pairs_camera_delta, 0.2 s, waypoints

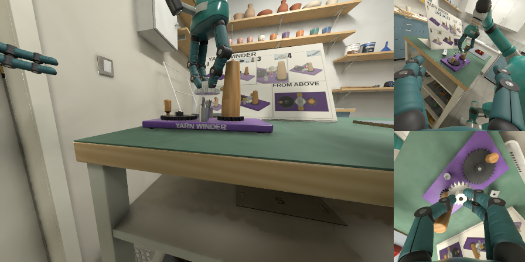R 24 -106 276, 1 98 18, -57 -14 81, 11, tips 0 -14 145, 12 15 147, -12 13 147. L -301 -154 214, 95 2 30, 30 -17 -94, 126, tips 0 75 145, 12 -74 147, -12 -74 147. Base. Camera 43, 0 -98 -18

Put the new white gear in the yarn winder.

R: position x=+0 y=+7 z=+1 rotation rx=+0.0 ry=+0.1 rz=+0.1 grip=-11 thumb thumb_x=+0 thumb_y=+9 thumb_z=-4 index index_x=+0 index_y=-8 index_z=-3 middle middle_x=+0 middle_y=-7 middle_z=-2 | L: position x=+0 y=+0 z=+0 | base forward=+0 left=+0 turn_left=+0.0
